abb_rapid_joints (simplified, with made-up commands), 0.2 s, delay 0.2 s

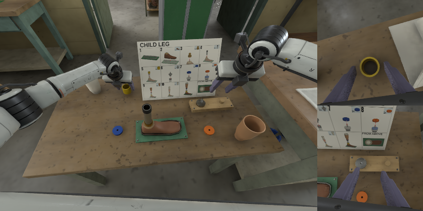R joints 79 50 -79 103 -113 81 53, 548 -240 178, 34 0 -94, 0 -100 0, 55. L joints 65 25 -75 59 -126 61 36, 679 213 38, 41 0 -91, -1 -100 0, 72. Torso joints 338. Base. Head 2 53. Camera 144 3 579, 61 2 -79, 4 -100 0
T_ROB_R: MoveAbsJ [78.6,49.9,-79.2,103.3,-112.7,81.5,53.2], v10, fine, tool0;
T_ROB_R: g_MoveTo 54.7;
T_ROB_L: MoveAbsJ [64.7,25.4,-74.7,59.1,-125.9,61.4,36.3], v10, fine, tool0;
T_ROB_L: g_MoveTo 71.9;
Set_torso [338.3];
Set_base [0.0,0.0,0.0];
Set_head [2.3,52.6];

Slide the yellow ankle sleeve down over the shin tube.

T_ROB_L: MoveAbsJ [64.1,23.4,-74.9,54.9,-125.9,59.1,34.7], v100, fine, tool0;
